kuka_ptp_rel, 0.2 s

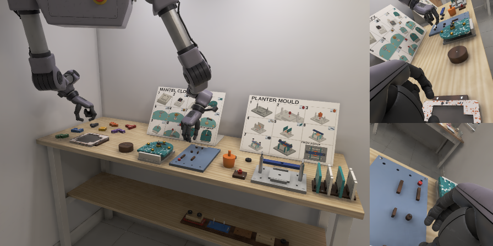R joints -11 28 82 55 -99 -135, 203 -402 67, -1 0 -100, -63 77 0, 25, tips 15 27 124, 22 67 126, 5 67 125, -11 40 66, -27 37 59. L joints 5 -4 85 36 -96 -85, 365 133 115, -14 -4 -99, 0 100 -4, 14, tips 15 -26 109, 23 -67 110, 5 -43 74, -11 -40 66, -27 -38 59. Torso joints 790. Base. Camera -1009 -209 511, 95 -12 -28, -12 -99 2

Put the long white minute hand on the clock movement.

R: PTP_REL {A1 2.99, A2 0.93, A3 -6.15, A4 0.09, A5 0.71, A6 -3.83}
R: GRIP(25.7)
L: GRIP(14.0)
